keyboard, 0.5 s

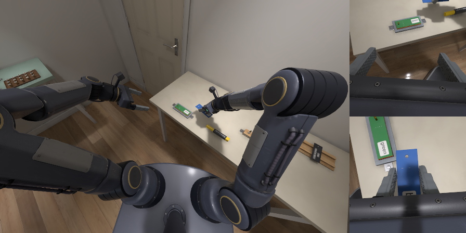R 182 591 468, -36 82 45, 79 0 62, 39. L -166 449 406, 66 67 33, 46 -1 -89, 110. Base. Camera 683, 0 83 56, 100 0 0

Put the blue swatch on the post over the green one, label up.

R> a110 f21 w46 q8 x4 L> a1
